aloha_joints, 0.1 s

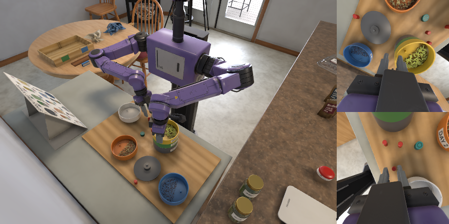R joints 80 33 95 123 -79 -84 39, 379 35 72, 10 39 -92, 97 -26 0, 26. L joints 132 41 50 95 -33 -94 2, 529 230 167, 1 0 -100, -91 -41 -1, 26. Torso joints 750. Base. Camera 930 533 878, -57 -38 -73, -57 82 2
[2.295, 0.724, 0.866, 1.654, -0.567, -1.638, 0.028, 0.27, 1.401, 0.580, 1.652, 2.149, -1.377, -1.466, 0.686, 0.27, 0.750, 0.000, 0.000, 0.000]

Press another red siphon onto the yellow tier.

[2.238, 0.643, 0.842, 1.498, -0.547, -1.563, 0.122, 0.27, 1.401, 0.580, 1.653, 2.148, -1.376, -1.466, 0.686, 0.27, 0.750, 0.000, 0.000, 0.000]
